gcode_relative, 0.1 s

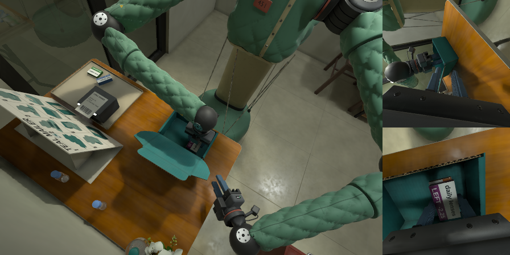R 626 -1 788, 0 0 -100, -2 100 0, 50. L 752 150 860, -63 -65 -43, 57 0 -82, 26. Base. Camera 966 65 1565, -44 -14 -89, -51 85 12

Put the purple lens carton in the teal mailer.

T1 G91 G1 X0.0 Y0.0 Z0.0 A0.0 B0.0 C0.0 S46.6
